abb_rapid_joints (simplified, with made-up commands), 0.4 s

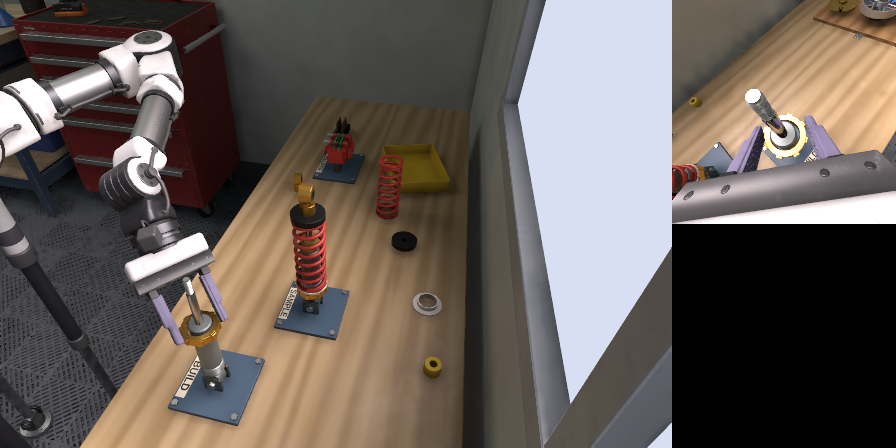R joints -48 97 97 140 123 46 -49, 611 -248 162, 37 -60 -71, -85 -52 0, 57. Torso joints 641. Base. Camera 765 -669 678, 8 77 -63, 99 -11 0
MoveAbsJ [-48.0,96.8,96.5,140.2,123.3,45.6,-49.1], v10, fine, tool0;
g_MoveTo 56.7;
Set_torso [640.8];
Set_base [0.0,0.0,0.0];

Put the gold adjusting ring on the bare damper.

MoveAbsJ [-47.1,90.2,105.3,138.7,135.0,45.4,-50.7], v150, fine, tool0;
g_MoveTo 46.7;
Set_torso [638.3];
Set_base [0.2,0.2,0.0];
